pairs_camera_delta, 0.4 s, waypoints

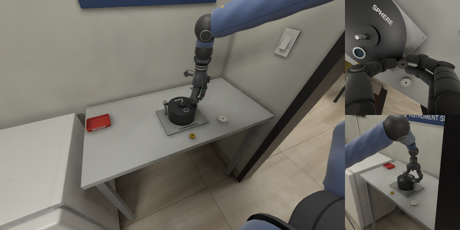R 137 -84 774, 1 74 68, 50 -59 63, 17, tips 0 -23 159, 15 16 160, -15 17 161. Base. Head -13 43. Camera 568, 0 -73 -68

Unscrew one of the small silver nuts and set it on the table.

position x=+0 y=+0 z=+1 rotation rx=+0.0 ry=+0.2 rz=+0.2 grip=+11 thumb thumb_x=+0 thumb_y=-3 thumb_z=+0 index index_x=+0 index_y=+8 index_z=+0 middle middle_x=+0 middle_y=+8 middle_z=-1 | base forward=+0 left=+1 turn_left=+0.0
